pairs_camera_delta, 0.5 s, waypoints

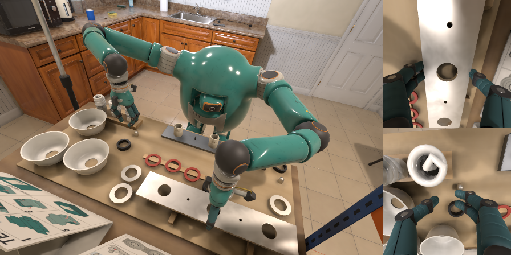R -269 -29 752, -9 75 66, 93 29 -21, 30, tips 0 -24 145, 12 22 146, -12 22 146. L 65 238 537, -8 75 65, -34 59 -73, 83, tips 0 50 146, 12 -50 147, -12 -50 147. Base. Camera 1462, 9 -75 -65

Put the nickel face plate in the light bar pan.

R: position x=+0 y=+0 z=+0 grip=+1 thumb thumb_x=+0 thumb_y=+0 thumb_z=+0 index index_x=+0 index_y=+0 index_z=+0 middle middle_x=+0 middle_y=+0 middle_z=+0 | L: position x=+15 y=-109 z=+78 rotation rx=+0.2 ry=+0.6 rz=+0.1 grip=-15 thumb thumb_x=+0 thumb_y=-49 thumb_z=-13 index index_x=+0 index_y=+39 index_z=-7 middle middle_x=+0 middle_y=+39 middle_z=-7 | base forward=+0 left=+0 turn_left=+0.0
